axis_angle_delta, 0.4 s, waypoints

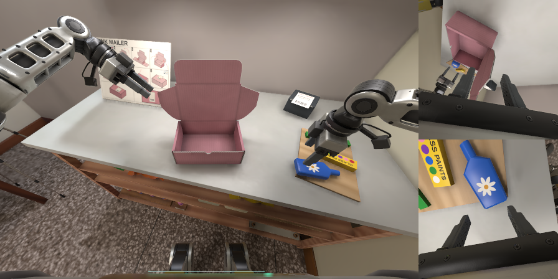R 385 -323 89, 8 0 -100, -89 45 -7, 71. L 556 209 208, -4 -68 -73, 97 14 -18, 49. Base. Head 0 49. Camera 119 0 455, 66 0 -75, 0 -100 0

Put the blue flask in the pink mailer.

right position: -2.0 -4.4 -1.6; rotation: -0.06 0.30 0.95 15.3; gripper: 8.4
left position: 1.1 0.4 0.1; rotation: -0.49 -0.40 -0.78 4.9
base: 0.0 0.0 0.0
